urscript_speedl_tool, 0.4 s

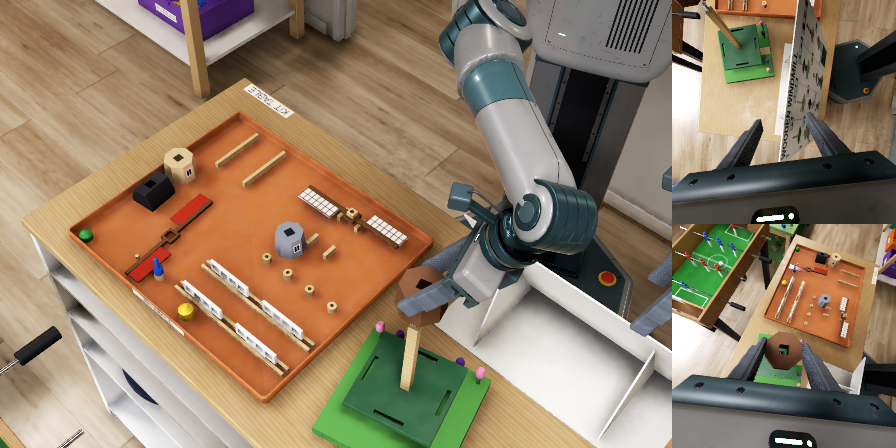R 120 892 642, -47 85 26, 49 0 87, 63. L 430 911 633, -19 98 11, 48 0 88, 80. Base. Camera 2042, 0 77 64, 100 -1 0

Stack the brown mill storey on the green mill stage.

speedl(in_tool([-0.038, 0.003, 0.080, 0.00, 0.00, 0.00]), a=5) # right
rq_move(148) # right
speedl(in_tool([0.000, -0.001, 0.000, 0.00, 0.00, 0.00]), a=5) # left
rq_move(95) # left
set_base([0.000, 0.000, 0.000])
